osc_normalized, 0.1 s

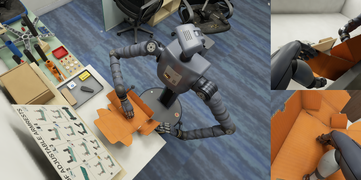R 415 -94 755, 2 2 -100, 17 98 3, 96, tips 16 -9 122, 21 105 125, 4 106 125, -13 107 122, -28 105 102. L 352 165 796, 65 -73 -21, 1 28 -96, 63, tips 15 -6 124, 21 -83 125, 4 -85 125, -12 -86 121, -28 -87 109. Base. Camera 763 205 2015, -36 -28 -89, -71 70 7

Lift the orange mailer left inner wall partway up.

[0.000, 0.000, 0.000, 0.000, 0.000, 0.000, -0.99, 0.000, 0.000, 0.000, 0.000, 0.000, 0.000, 0.000, 0.000, 0.000, 0.000, 0.000, 0.000, 0.000, 0.000, 0.000, 0.002, -0.119, 0.061, -0.006, 0.001, 0.000, -0.06, 0.000, -0.039, -0.003, 0.000, 0.023, 0.000, 0.000, 0.015, -0.003, 0.000, 0.000, 0.000, 0.000, 0.000, 0.000, 0.000, 0.000, 0.000]
